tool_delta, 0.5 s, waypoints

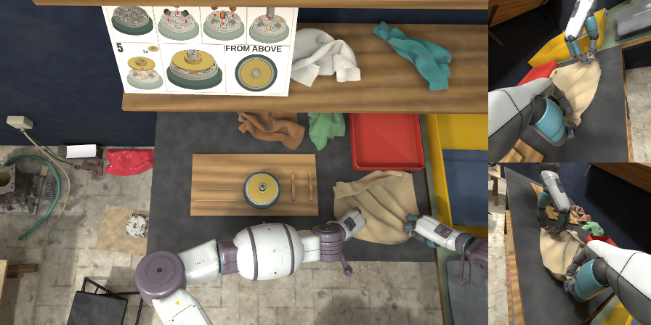R 563 1173 71, -2 100 2, -68 -3 73, 0, tips 22 54 150, 31 71 154, 6 68 152. L 339 1190 90, 2 100 2, -79 3 -62, 23, tips 23 -42 150, 30 -83 153, 5 -88 153. Base. Camera 1209, 0 97 26, 100 0 0

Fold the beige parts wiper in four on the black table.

R500500500t502512496i499490496m500499500 L500496500500500500499t499505502i500501501m500504501
